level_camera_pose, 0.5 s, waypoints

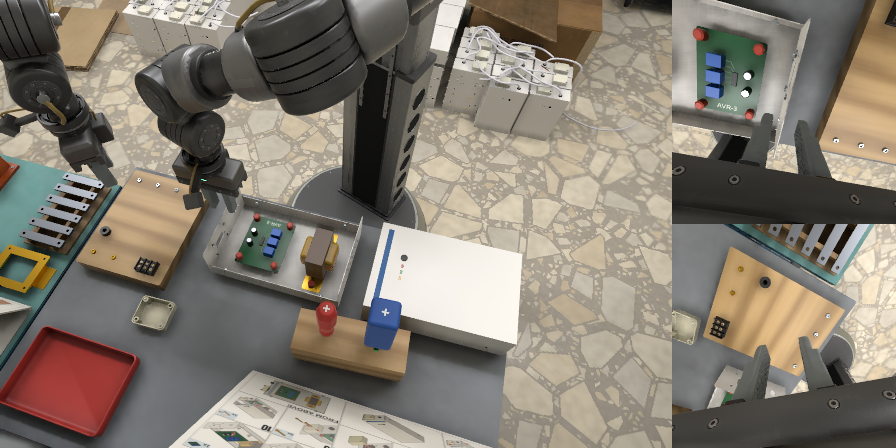R -404 622 474, 0 100 0, -40 0 91, 34. L -213 697 456, 0 100 0, -96 0 28, 26. Base. Camera 794, 0 86 51, 100 0 0
R399656369500600500460500591034 L447674364500600500404500528026 B500500500

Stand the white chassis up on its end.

L447685364500600500404500528000
